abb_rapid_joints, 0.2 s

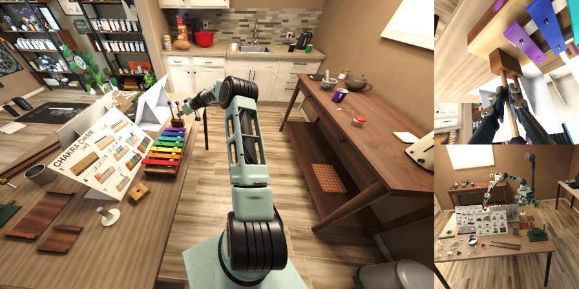R joints 24 58 23 68 40 25 -79, 830 -17 958, 67 39 -64, -49 87 1, 10. Torso joints 356. Base. Camera -7 101 1494, 64 -29 -71, -42 -91 0
MoveAbsJ [23.9,58.1,22.9,68.0,40.3,24.6,-79.5], vmax, fine, tool0;
g_MoveTo 10.1;
Set_torso [356.0];
Set_base [0.0,0.0,0.0];

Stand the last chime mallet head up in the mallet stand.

MoveAbsJ [23.8,58.3,22.9,67.9,40.3,24.5,-79.6], vmax, fine, tool0;
g_MoveTo 30.3;
